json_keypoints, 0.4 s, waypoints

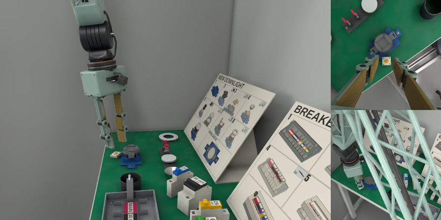R 640 -355 72, 0 -13 -99, -70 71 -9, 44. Base. Camera -162 -405 399, 95 -14 -27, -15 -99 1
{"arm": {"points": [640.4, -339.7, 191.0, 662.6, -377.4, 74.8, 618.0, -332.2, 69.1]}, "base": [0.0, 0.0, 0.000]}

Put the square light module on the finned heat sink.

{"arm": {"points": [645.7, -326.0, 174.2, 672.4, -362.5, 58.6, 620.1, -326.5, 52.7]}, "base": [-0.1, 0.0, 0.000]}
